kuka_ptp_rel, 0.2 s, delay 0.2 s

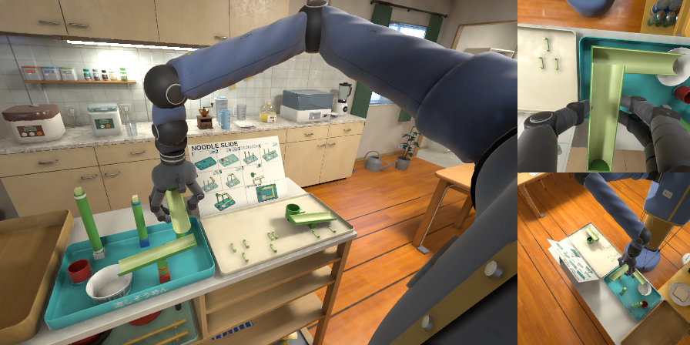R joints 111 25 -115 113 -71 3 106, 724 -74 177, 15 -5 -99, 34 94 1, 37, tips 0 -30 176, 15 30 178, -15 30 178. Torso joints 750. Base. Camera 173 191 595, 60 -67 -44, -73 -69 5

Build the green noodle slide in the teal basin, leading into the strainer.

PTP_REL {A1 -0.33, A2 -0.39, A3 -0.23, A4 -0.23, A5 -0.05, A6 -0.38, A7 -0.41}
GRIP(22.5)
